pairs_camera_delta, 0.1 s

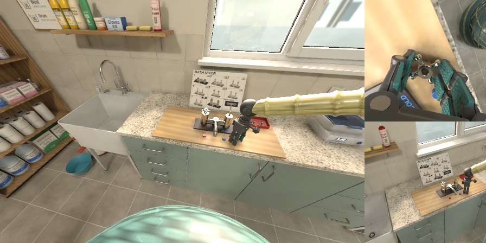R 328 109 742, 0 75 66, -84 36 -41, 46. Base. Camera 612, 0 -75 -66

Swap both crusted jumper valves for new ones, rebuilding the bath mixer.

position x=-1 y=-1 z=+0 rotation rx=+0.1 ry=+0.0 rz=+0.0 grip=-10 | base forward=+0 left=+0 turn_left=+0.0
